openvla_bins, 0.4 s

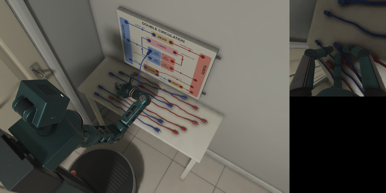R -166 -41 1455, -53 -4 84, 57 72 39, 18, tips 0 -23 152, 21 12 153, -5 3 143. Base. Camera 1262, -2 -50 -87

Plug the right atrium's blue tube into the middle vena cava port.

128 126 126 128 128 128 89 128 128 128 126 128 128 117 135 128 128 128 128
